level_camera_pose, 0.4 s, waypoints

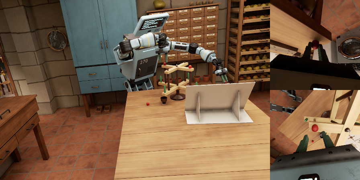R 199 445 1756, 2 100 0, 90 -2 -44, 46. L 795 738 1880, 22 82 -53, 92 0 38, 23. Base. Camera 1567, -4 36 93, 99 11 0
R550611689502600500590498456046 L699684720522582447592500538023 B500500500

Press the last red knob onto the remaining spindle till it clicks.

R533628673501600500580499440046 L699681720522582447592500538000
